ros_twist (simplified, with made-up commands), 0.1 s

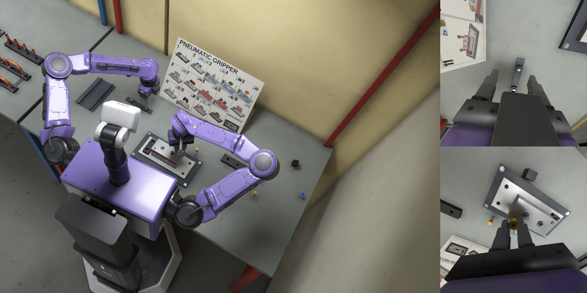R 338 -78 135, 0 1 -100, -58 81 0, 19. L 520 160 84, 0 0 -100, -100 10 0, 65. Base. Camera -320 -342 1547, 46 8 -88, 40 -91 13

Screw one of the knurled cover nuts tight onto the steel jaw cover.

right_twist: {linear: {x: -0.003, y: -0.001, z: -0.021}, angular: {x: -0.05, y: 0.03, z: 0.00}}
right_gripper: {position: 0.000}
left_twist: {linear: {x: 0.000, y: 0.000, z: 0.000}, angular: {x: 0.00, y: 0.00, z: 0.00}}
left_gripper: {position: 0.065}
cmd_vel: {linear: {x: 0.000, y: 0.000}, angular: {z: 0.00}}
